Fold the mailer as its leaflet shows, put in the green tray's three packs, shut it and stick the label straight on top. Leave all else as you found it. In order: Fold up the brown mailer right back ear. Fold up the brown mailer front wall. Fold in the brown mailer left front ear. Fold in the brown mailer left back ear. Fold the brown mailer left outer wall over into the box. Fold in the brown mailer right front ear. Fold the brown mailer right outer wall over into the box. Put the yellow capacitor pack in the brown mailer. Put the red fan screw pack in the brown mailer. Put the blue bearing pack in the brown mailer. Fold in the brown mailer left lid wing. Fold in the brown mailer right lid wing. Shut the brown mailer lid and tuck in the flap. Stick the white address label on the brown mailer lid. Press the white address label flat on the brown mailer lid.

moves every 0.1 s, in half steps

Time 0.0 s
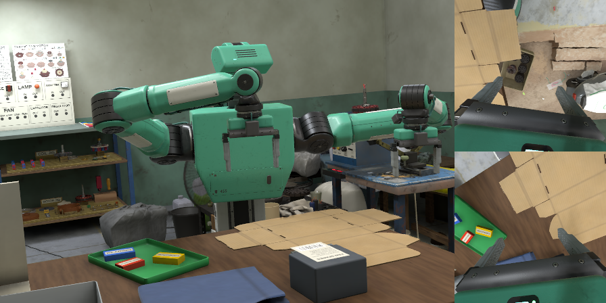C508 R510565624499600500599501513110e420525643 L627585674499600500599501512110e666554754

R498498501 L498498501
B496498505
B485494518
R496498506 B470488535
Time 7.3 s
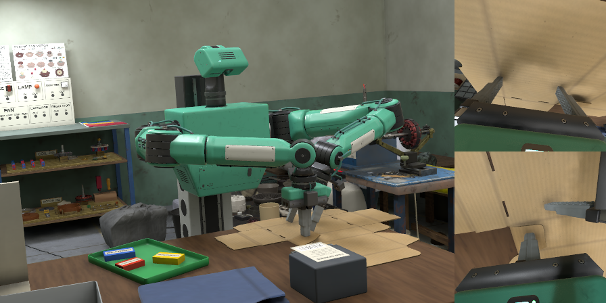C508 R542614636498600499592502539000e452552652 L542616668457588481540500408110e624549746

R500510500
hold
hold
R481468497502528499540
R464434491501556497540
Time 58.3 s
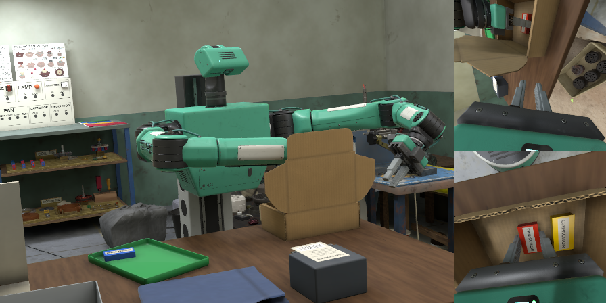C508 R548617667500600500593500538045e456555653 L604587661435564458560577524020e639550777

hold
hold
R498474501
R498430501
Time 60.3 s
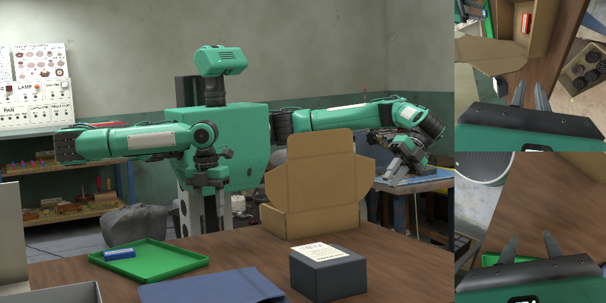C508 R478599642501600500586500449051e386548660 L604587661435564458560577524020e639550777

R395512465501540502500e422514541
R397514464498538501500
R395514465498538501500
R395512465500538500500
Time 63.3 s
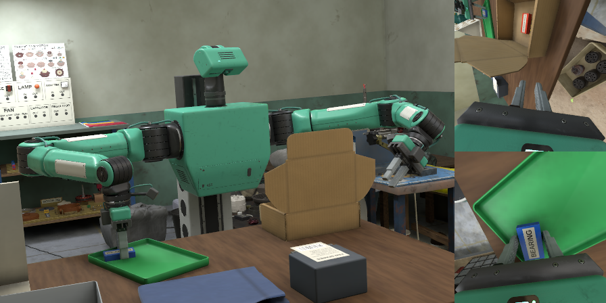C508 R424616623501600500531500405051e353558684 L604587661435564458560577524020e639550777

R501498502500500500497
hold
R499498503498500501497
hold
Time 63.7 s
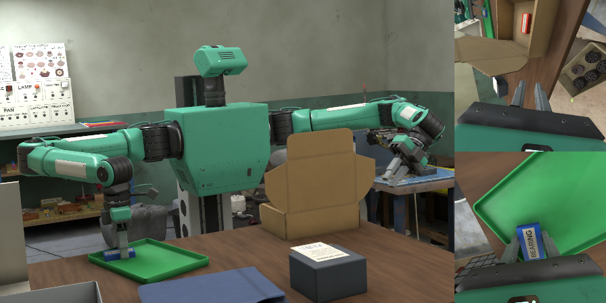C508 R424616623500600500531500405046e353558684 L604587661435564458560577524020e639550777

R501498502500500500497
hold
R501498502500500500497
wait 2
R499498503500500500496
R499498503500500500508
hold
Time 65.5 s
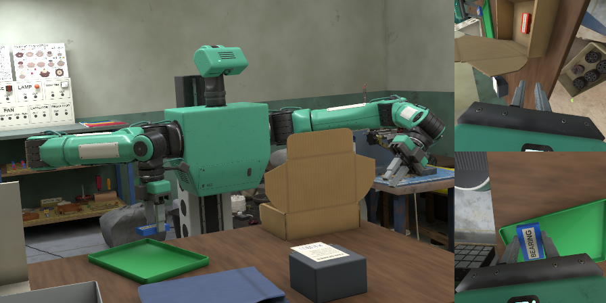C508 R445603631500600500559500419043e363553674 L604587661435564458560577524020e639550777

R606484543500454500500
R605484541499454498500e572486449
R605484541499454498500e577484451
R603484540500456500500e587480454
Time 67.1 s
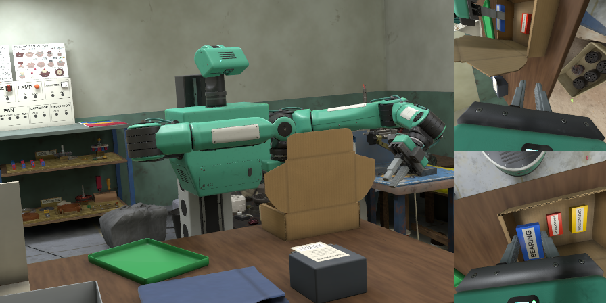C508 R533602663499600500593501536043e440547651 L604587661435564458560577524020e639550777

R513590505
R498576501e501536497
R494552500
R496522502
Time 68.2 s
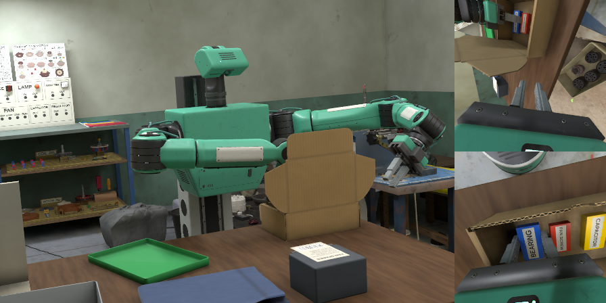C508 R533616663500600500593500537043e442555650 L604587661435564458560577524020e639550777

hold
hold
hold
R496500502500500500510
hold
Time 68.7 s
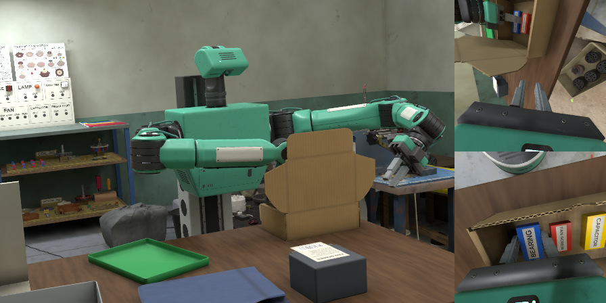C508 R533616663500600500593500537045e441555650 L604587661435564458560577524020e639550777

hold
hold
R498474501
R498434501
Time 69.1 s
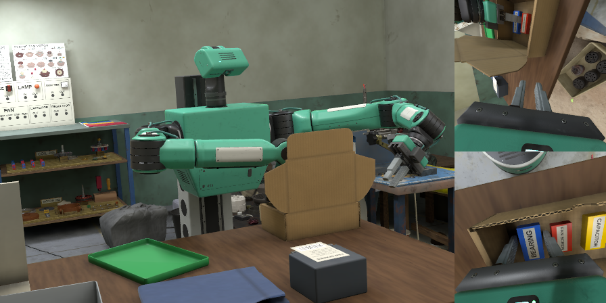C508 R533615663500600500593500537053e441554650 L604587661435564458560577524020e639550777

R498404501499500498500
R494396500497500497500
R481418497482500492500
R459456491459500484500
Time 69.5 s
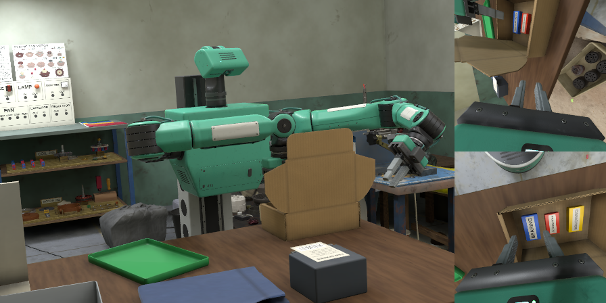C508 R532596663502600495593500537053e439544651 L604587661435563458560577524020e639550777

R443488487443500478500
R437498485436500475500
R452498489450500479500
R477498496477500490500
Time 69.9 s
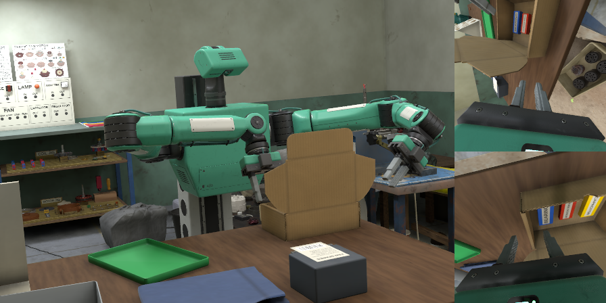C508 R521595660518588456593500537053e424540652 L604587661435564458560577524020e639550777

R493498499493500499500
hold
hold
R505528485502500499467
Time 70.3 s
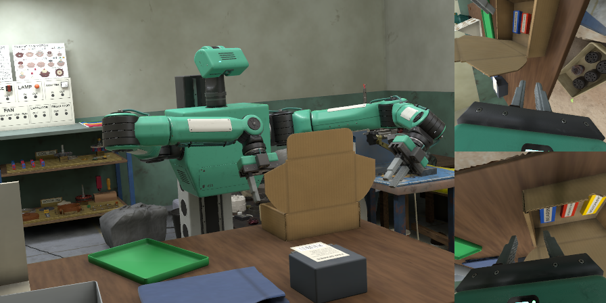C508 R520595660519586453593500537053e424539652 L604587661435564458560577524020e639550777

R511560469
R515576462e510540492
R515572463 L493498499501502502500
R511560474 L467498498506512510500
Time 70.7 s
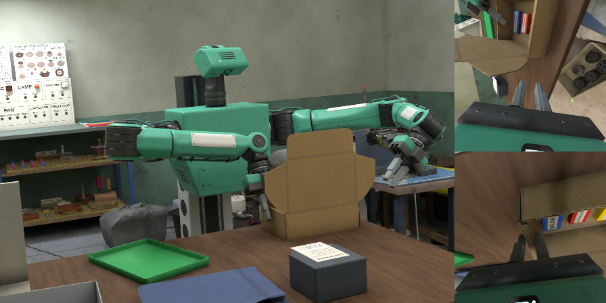C508 R523608652519587454593500537020e426547650 L604587661435563458559577524020e638550777

R506552482 L444500499509520518500
R502540488 L446506516506512510500e498528486
R500532496 L462510539499498498500e511516532
R499528498 L472508553494486485500
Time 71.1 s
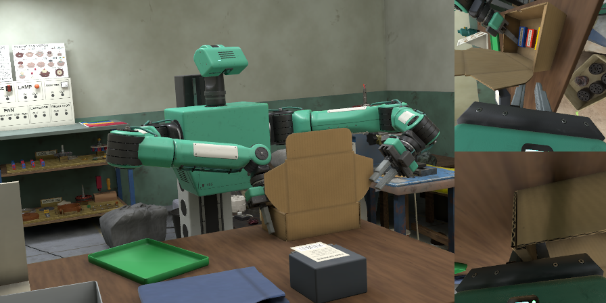C508 R525615650519587455593499537020e427551650 L595588663428560466556580522020e639553776

R497528497 L470508547491480478500
L458502530490476471500
L450496516488476466500
L442486500489478461500
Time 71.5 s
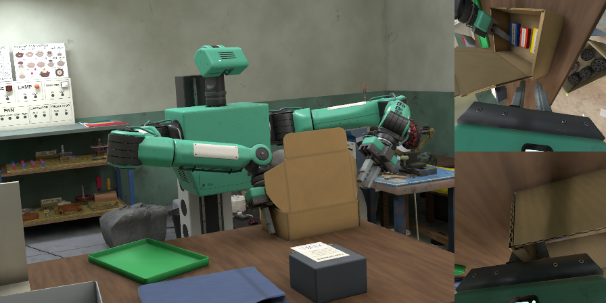C508 R525616651519588457593499538020e426551650 L587589672449570450567569527020e640547787

L442482489488480460500
L442488485488482460500
L446496483488484460500e472432447
L456498466485486459500e462432429
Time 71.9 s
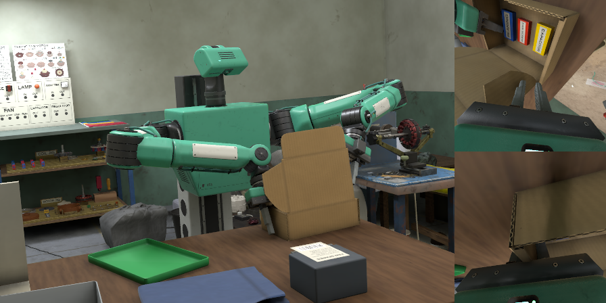C508 R525616650519588457593499538020e426551650 L576587670478576438580550533019e636533781

L469496446484486457500e455446412
L485498441485488459500e460466417
L498498447486490465500e466480432
L502498467491494478500
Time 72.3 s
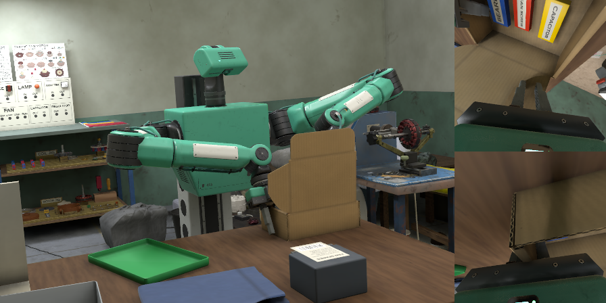C508 R525616650519588457593499538020e427551650 L572587660505571430589530536020e628525765

hold
hold
hold
hold
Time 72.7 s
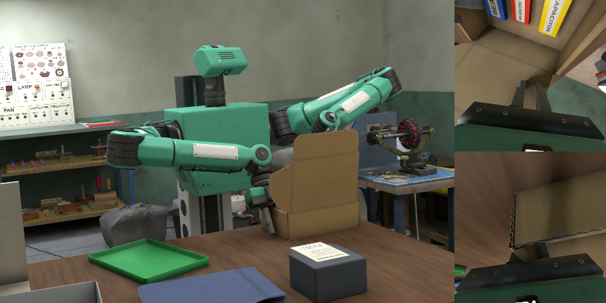C508 R525616650519588457593499538020e427551650 L572587658508570429589527536020e627524763

hold
hold
L500512548519498492500
R498518494 L502522599534498484500e495464524
R497488497491498499500 L501528623544496480500e492460523
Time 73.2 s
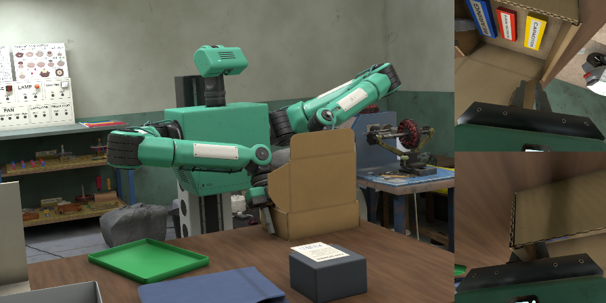C508 R525615650518588457593499538020e427551650 L573590671514579440590514540020e627521766

R497450499491496499500 L503534613542496481500e489468511
R499416503492494497500 L507550564530498488500e491492489
R496406506498494496500 L512564508515500494500
R491420499509492490500 L516578476
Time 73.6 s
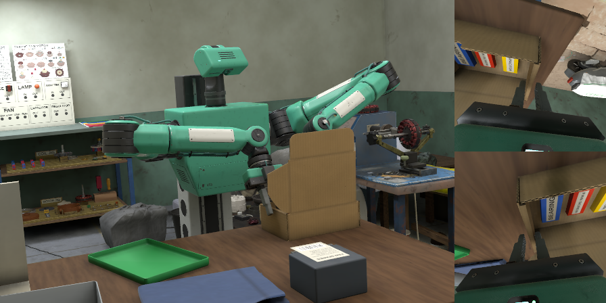C508 R524602651521587455591499541020e424544651 L574599681521587455590501543020e626519765

R487440488523490482500 L517576467
R476466479534488473500 L513564473e496534465
R470484474544486465500 L505552481
R467494472547486461500 L501540491
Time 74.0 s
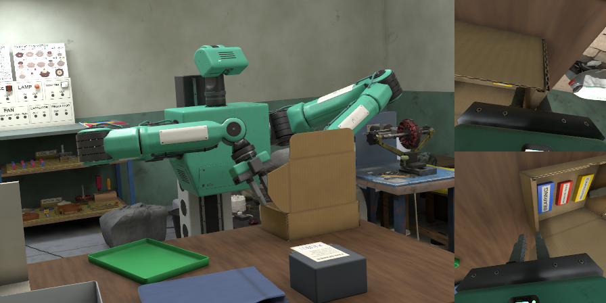C508 R520594647540589479585473545020e406548653 L577614675521587456590500543020e625526758

R468494470547486461500 L501532497
R470494469548486463500 L503526501
R471494466548486463500
R476488456547488461500 L504524500
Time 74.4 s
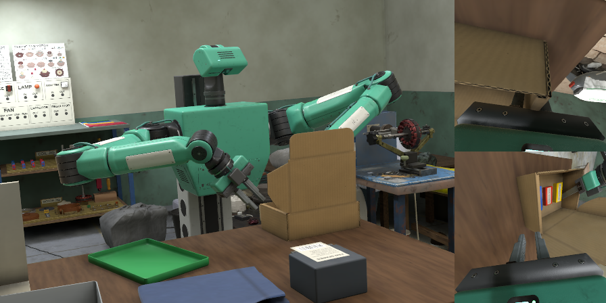C508 R513592639565574517566433535020e390561657 L577615675520588457591500542020e626528757

R484482444539492464500
R508476425515504479500e520518492
R536474420495512493500e544492482 L506522498
R555480460501502497500e558496478
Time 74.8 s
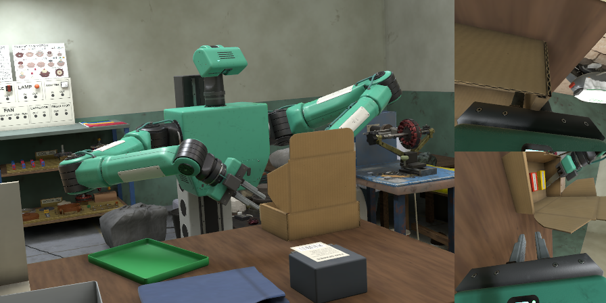C508 R516587624575562522556422527020e392567657 L577615675519589458591500542020e626528757

R555494514516486496500e559510480
R527510545510490498500
R498510553495502504500
R484508556483514507500
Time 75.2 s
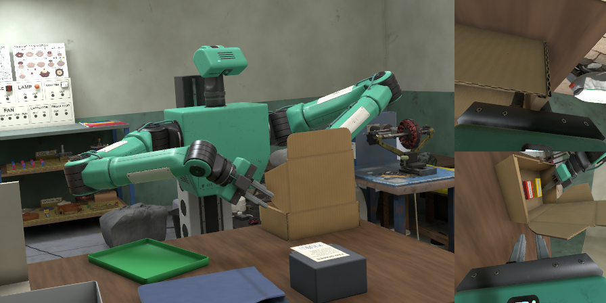C508 R519589633574561527556421526020e396568655 L577615675519588457591501542020e626528757

R490508556478520509500
R505502554472524511500
R521496552467524515500
R537490543464522519500
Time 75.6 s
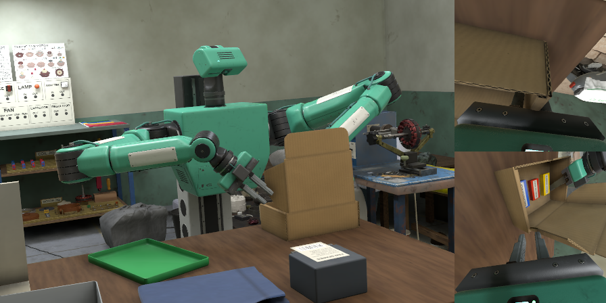C508 R521589643571571500567433531020e390560657 L577615675519588457591501542020e626528757

R547486535463520520500
R550490532462518518500
R551496529462516518500
R553498508460516519500
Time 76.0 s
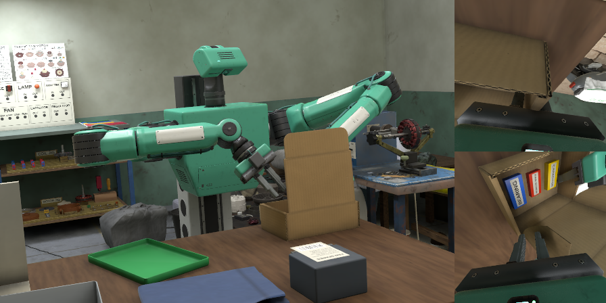C508 R529588649561575474578450537020e404549653 L577615675519588457591500542020e626528757

R557498487457514517500
R552498470459512517500
R540500466465510514500
R523500478480506508500
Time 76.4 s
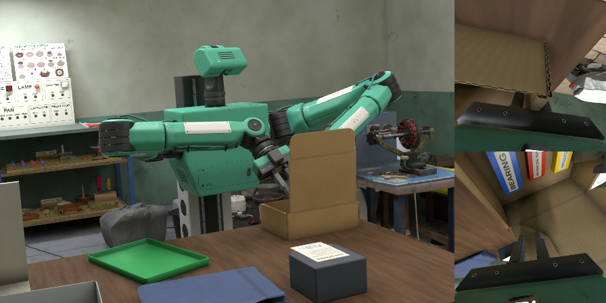C508 R538587644549570448586470541020e422543651 L577615675519588458591500542020e625528757

hold
hold
hold
hold
R494482518515520500528e519480503
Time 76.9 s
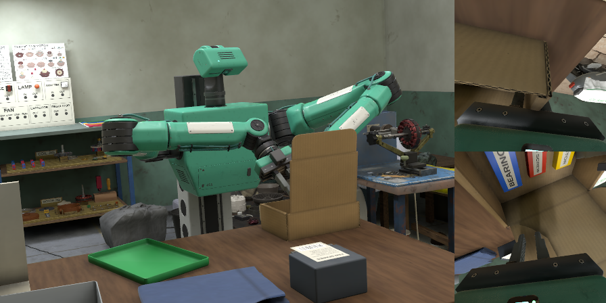C508 R540587643548569446587472541020e424543651 L577615675519588458591500542020e625528757

R487464538531542502500e537462506
R486452549540550503500
R486452551541550505500
R486450549541552505500
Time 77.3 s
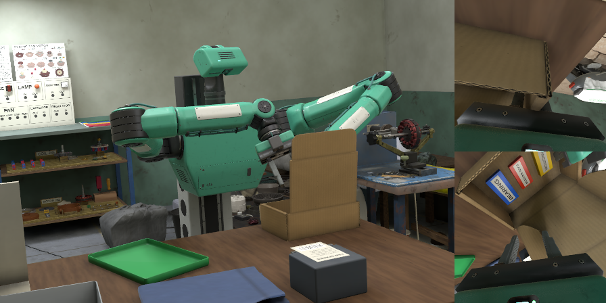C508 R536579652530583453595468504048e431535652 L577615675519588458591500542020e625528757

R487450548540554503500
R493446540539554499500
R501440528535554496500
R511432511528558495500
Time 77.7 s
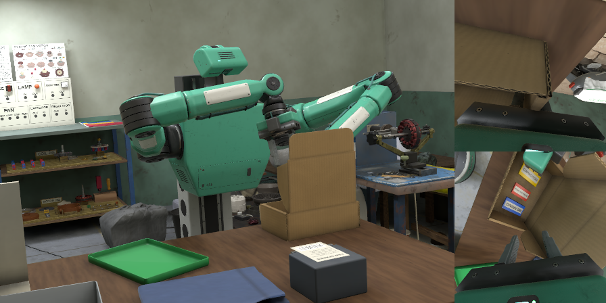C508 R535569660516593467589472464048e438530654 L577615675520588458591500542020e625528757

R519426494523560493500
R527420482520560490500
R530420473517560489500
R536426457513554490500
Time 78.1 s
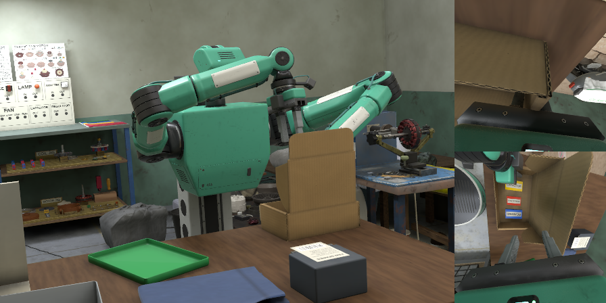C508 R540551657509597478558477422048e446522658 L577615675520588458591500542020e625528757

R540436440510544492500
R545458419505526496500
R545482404502510499500
R541506405
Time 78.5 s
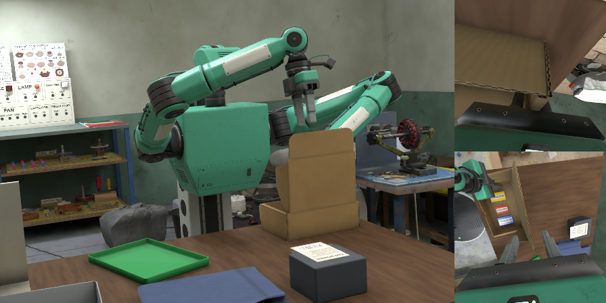C508 R549541642508598482539480410048e458519663 L577615675520588458591500542020e625528757

R535524421
R516546461
R498558501
R483544533500498500500
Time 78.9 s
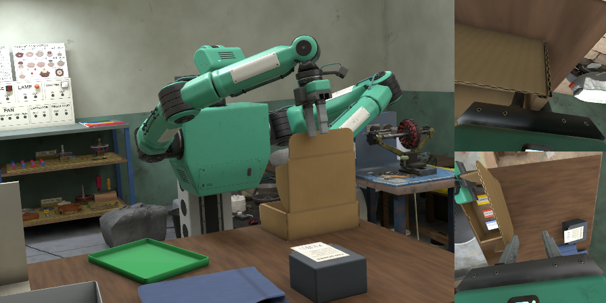C508 R553549633508598482539480410048e462524662 L577615675519588458591500542020e625528757

R475522549508500503500
R476518557523500510500e491506495
R475530556535500516500e504508498
R480542547535498516500e504508498
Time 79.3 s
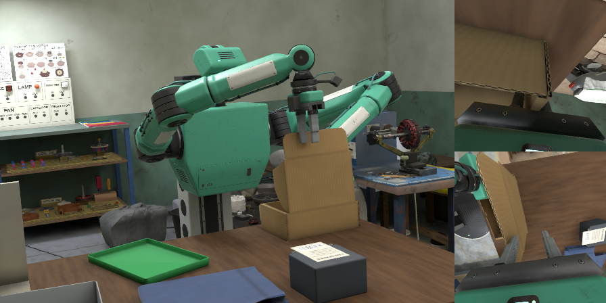C508 R548554644502600496540495408047e459525660 L577615675520588458591500542020e625528757

R484550539524498512500
R488558529508500503500
R492556518495500498500
R497536508
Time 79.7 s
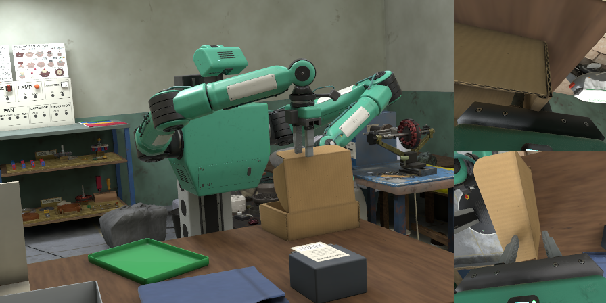C508 R545562650498600505540506409048e456528658 L577616675520589458591500542020e625528757

hold
hold
hold
L500486511494500496540
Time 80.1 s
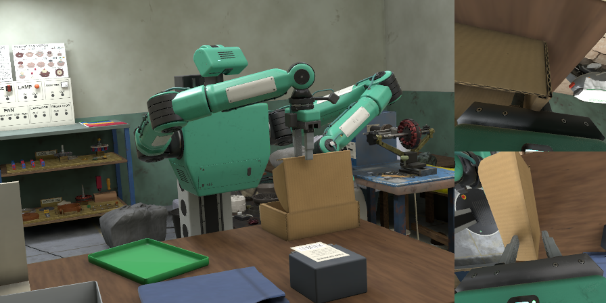C508 R545565650499600503540504409048e456529658 L577616675519589458591500542020e625528757

L492452523494500496540e501474523
L486422529492500497540e499458535
L484412535495502498538e502456542
L488418535497512499500e511468554
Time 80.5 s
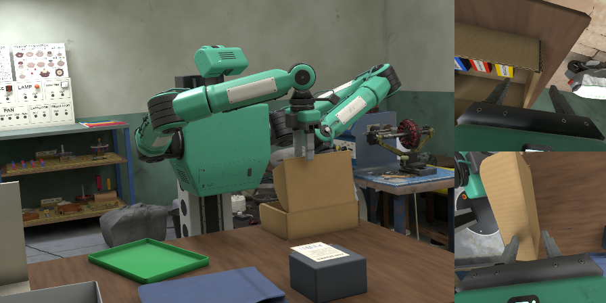C508 R545565650498600504540504409048e455529658 L575603681520587456591500542090e626520764

L496430532499526503500e522484571
L510454530500548506500e538514593
L522476528502566510500e549544603
L524490521501576508500e542554587
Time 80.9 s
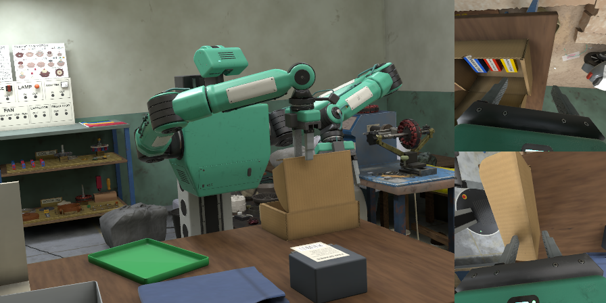C508 R545565651498600504540504409048e456529658 L576593687502588452599504511090e633522782

L516496508502578504500
L505500496501578497500
L497502486502578495500
L492504481501578493500
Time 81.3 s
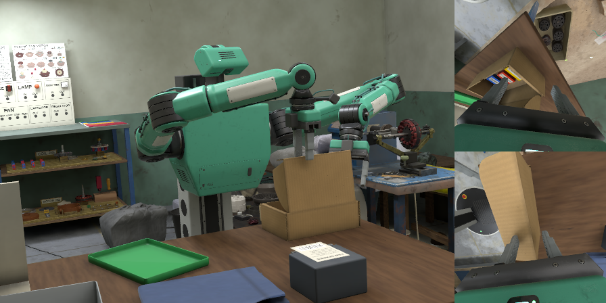C508 R545565651498600504540504409048e455529658 L579592687476588460590505456090e637531788

L491506478501578491500e496516452
L491508478500578489500e492512443
L490510480500574489500e490516439
L488524486500554494500e491520447
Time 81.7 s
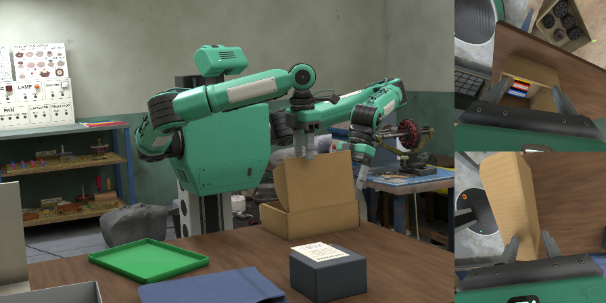C508 R545565651498600504540504409048e455529658 L578593683464590475558501419090e636534778

L485538489501530497500e492516460
L489542494
L495538498499502498500
L498530501
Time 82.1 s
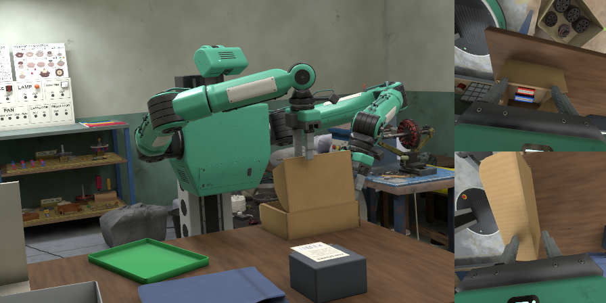C508 R545565651498600504540504409048e456529658 L575599681461590483541500409090e635537773

hold
hold
hold
hold
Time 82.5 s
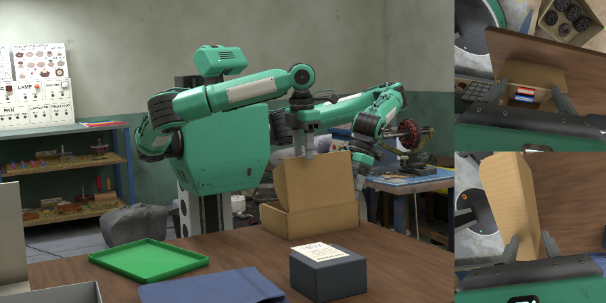C508 R545565651498600504540504409048e456529658 L575599681460590483541501409090e635537773

R488520513495500498500
R479534532492500497500
R475546538
R477552533496500500500
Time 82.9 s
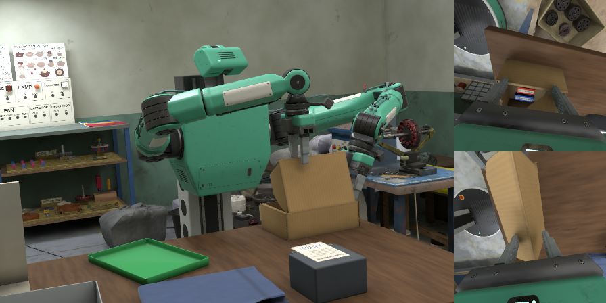C508 R542570657500600501540501408048e451530656 L575599681460590482541501409090e635538773

R480558530493500499500
R481558527490500496500
R482558525480498493500
R483558522469498489500
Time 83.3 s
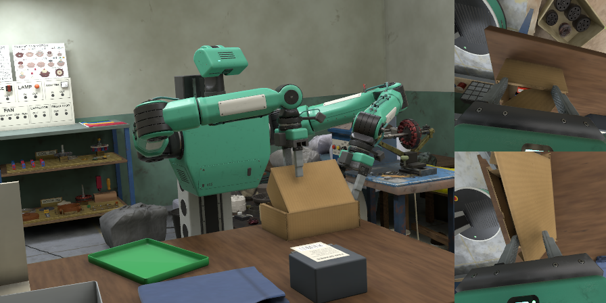C508 R539580664503600494540493409048e446534654 L575599681460590483541501409090e635538773

R485558517462500485500
R488560518456500483500e485492500
R488558518453500480500
R487550521458500481500
